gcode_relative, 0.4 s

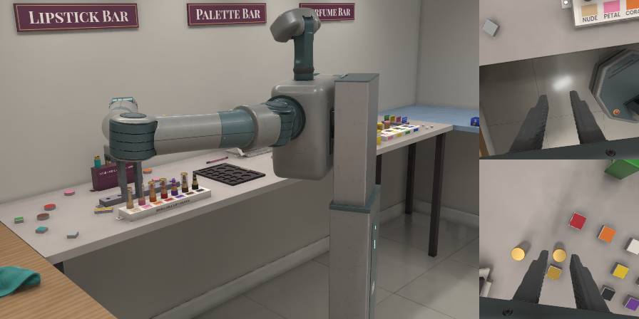R 252 -884 81, 0 0 -100, -98 18 0, 36. L 481 354 137, 0 0 -100, -43 -90 0, 36. Base. Camera -384 1532 622, 38 -89 -26, -92 -39 -3

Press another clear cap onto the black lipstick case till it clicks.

T1 G91 G1 X-0.1 Y-0.5 Z-23.9
